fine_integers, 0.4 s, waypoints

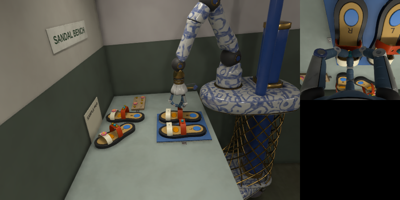R 361 111 91, 0 0 -100, 50 87 0, 9, tips 0 -13 132, 11 7 132, -9 6 132. Base. Camera 447 1107 638, 7 -89 -44, -100 -4 -9
36145,11145,9139,-8154,-30315,-66,863,0,-1274,13222,1142,654,13211,-948,567,13176,0,0,0

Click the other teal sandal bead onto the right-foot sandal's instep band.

36145,11145,8339,-8039,-30437,38,0,0,-708,12920,440,253,12716,-349,169,12772,7,1,0
